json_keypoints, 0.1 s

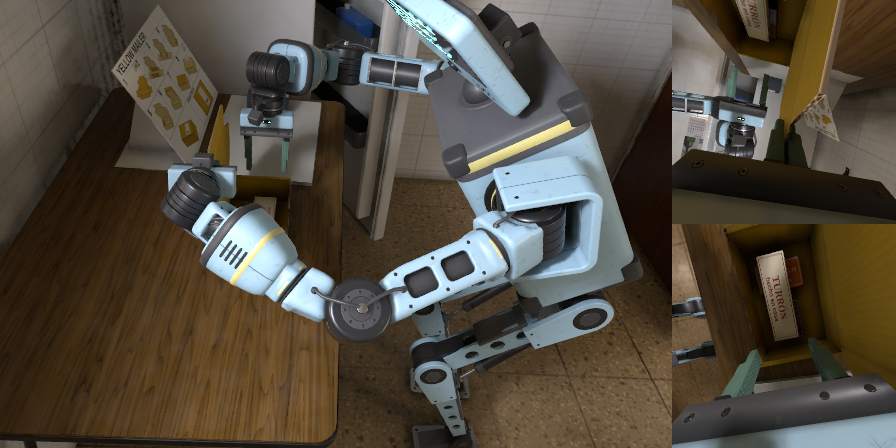R 563 -61 875, -1 23 -97, 100 5 0, 66. L 649 88 966, 4 -94 -35, 100 4 0, 2. Base. Camera 447 940 1577, -4 -76 -65, -100 -2 8
{"right": {"points": [563.7, -87.7, 992.0, 519.8, -62.7, 874.9, 606.1, -58.6, 875.3]}, "left": {"points": [644.4, 199.9, 1008.0, 660.5, 88.0, 966.3, 638.2, 87.0, 966.3]}, "base": [0.0, 0.0, 0.000]}

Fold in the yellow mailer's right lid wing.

{"right": {"points": [572.4, -169.0, 997.2, 526.8, -120.1, 888.6, 613.1, -116.1, 888.5]}, "left": {"points": [644.3, 199.8, 1008.1, 659.3, 87.9, 966.3, 639.3, 87.0, 966.3]}, "base": [-0.1, 0.2, 0.000]}
